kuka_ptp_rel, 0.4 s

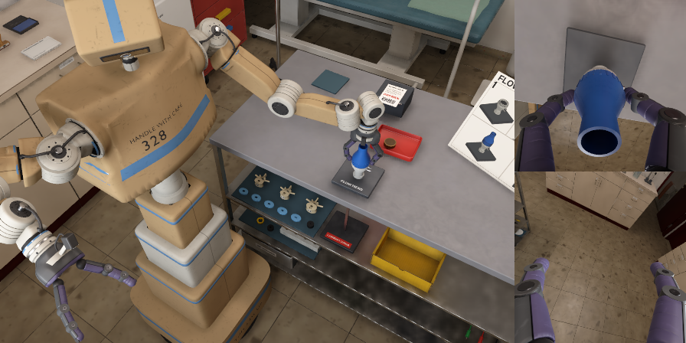R joints 57 126 -39 144 -38 -7 -163, 356 -463 1251, 87 -2 -50, 17 -92 34, 126, tips 0 -74 146, 0 74 147. L joints 47 12 1 51 43 -101 144, 494 422 902, 0 0 -100, 97 26 0, 57, tips 0 37 146, 0 -37 147. Torso joints 584. Base. Camera 837 -569 2042, -41 51 -76, 82 57 -6

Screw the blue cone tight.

L: PTP_REL {A1 -0.99, A2 0.17, A3 0.96, A4 1.75, A5 -4.77, A6 -0.40, A7 -7.33}
L: GRIP(37.8)
L: SET_thumb({thumb_x 0.0, thumb_y -23.1, thumb_z -6.7})
L: SET_index({index_x 0.0, index_y 34.6, index_z -12.1})
